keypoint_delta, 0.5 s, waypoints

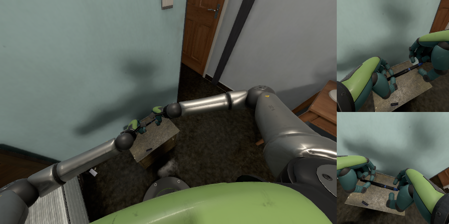R -85 598 367, -26 95 -15, -47 1 88, 15, tips 17 26 106, 17 68 108, 6 44 74, -10 40 66, -21 39 60. L -148 619 332, 42 86 29, 52 3 -85, 0, tips 17 -37 107, 18 -56 108, 6 -45 62, -10 -43 56, -22 -42 51. Camera 949, 0 81 59, 100 0 0

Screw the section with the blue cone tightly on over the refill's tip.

R525518439451484631451444617i500500500m500500499r500500500l500500500 L476514556549460376553487380t503486493i503514491m500500500r500500500l500500500
